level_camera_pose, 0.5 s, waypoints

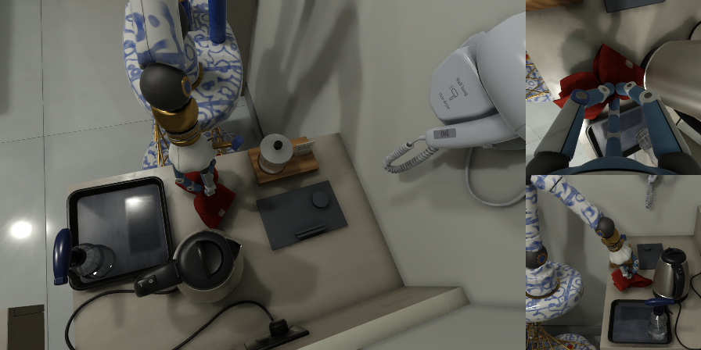R -43 591 207, 22 93 -31, -43 -19 -88, 5, tips 0 -6 147, 8 7 147, -12 8 146. Base. Camera 673, 13 92 37, 99 -14 0
R489648302522593469457481412005t500500500i500500500m500500500 B500500500

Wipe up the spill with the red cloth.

R489660302521593469456481412037t500531478i466477467m534479470
